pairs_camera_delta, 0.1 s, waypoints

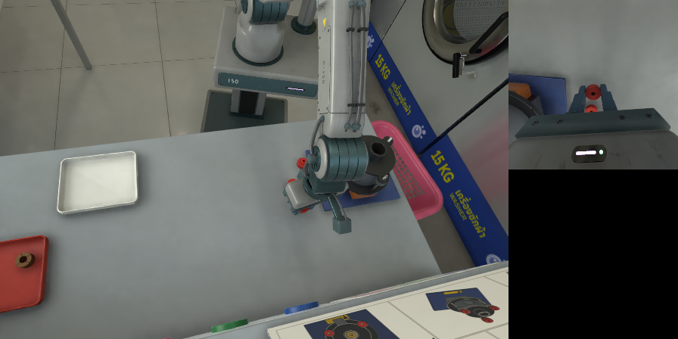R 108 82 657, -10 45 89, -93 28 -25, 27. Camera 1463, 11 -46 -88

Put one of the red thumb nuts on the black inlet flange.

position x=+13 y=-32 z=-41 rotation rx=+4.4 ry=-20.4 rz=-40.0 grip=-27
